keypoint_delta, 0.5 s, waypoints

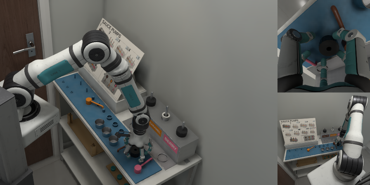R 107 1295 1099, 0 100 0, 79 0 62, 77, tips 0 -46 147, 45 -14 146, 28 38 147, -27 37 147, -45 -15 146. Base. Camera 1330, 6 64 77, 100 -9 0

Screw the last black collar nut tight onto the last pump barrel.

R496500507516500512486500488t500512499i488504499m492489498r507491498l512504498
